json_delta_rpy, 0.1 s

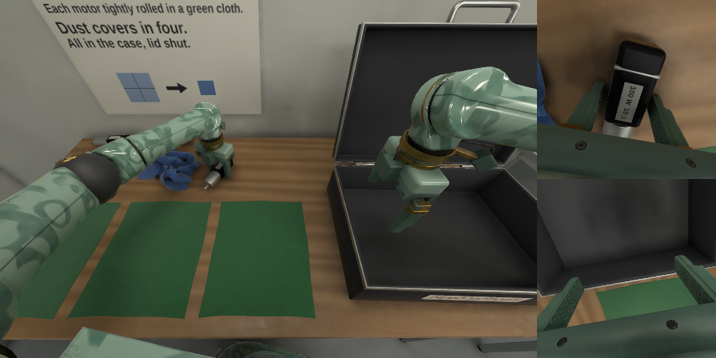R 440 -177 184, 1 1 -100, -99 -17 -1, 110. L 605 259 15, -1 0 -100, -23 -97 0, 53. Base. Head 10 49. Camera 163 13 522, 65 11 -75, 17 -99 0

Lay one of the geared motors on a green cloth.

{"left": {"position": {"x": 0.5, "y": 0.0, "z": 0.2}, "grip": 0.45}}
